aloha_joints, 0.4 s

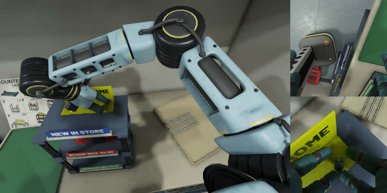R joints 115 8 -111 88 -85 101 51, 490 -86 1217, 20 -51 -84, -93 -37 0, 18, tips 19 -17 131, 19 17 131, -19 7 128, -19 -7 127. L joints 117 104 -118 124 -91 91 13, 332 402 1121, -1 -9 -100, 99 -17 0, 112, tips 19 66 131, 19 -66 131, -19 -66 131, -19 66 131. Torso joints 874. Base. Head -32 44. Camera 123 -41 1578, 61 -38 -70, -53 -85 0
[2.038, 1.806, -2.051, 2.170, -1.585, 1.588, 0.220, 1.00, 0.019, 0.066, 0.131, 0.019, -0.066, 0.131, -0.019, -0.066, 0.131, -0.019, 0.066, 0.131, 2.004, 0.141, -1.943, 1.529, -1.481, 1.761, 0.884, 0.16, 0.019, -0.017, 0.131, 0.019, 0.017, 0.131, -0.019, 0.007, 0.128, -0.019, -0.007, 0.127, 0.874, 0.000, 0.000, 0.000, -0.557, 0.770]

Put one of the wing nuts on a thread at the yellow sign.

[2.038, 1.806, -2.052, 2.169, -1.585, 1.588, 0.219, 1.00, 0.019, 0.066, 0.131, 0.019, -0.066, 0.131, -0.019, -0.067, 0.131, -0.019, 0.066, 0.131, 2.004, 0.139, -1.942, 1.526, -1.481, 1.760, 0.883, 0.25, 0.019, -0.022, 0.131, 0.019, 0.021, 0.131, -0.019, 0.012, 0.128, -0.019, -0.012, 0.128, 0.874, 0.000, 0.000, 0.000, -0.557, 0.770]
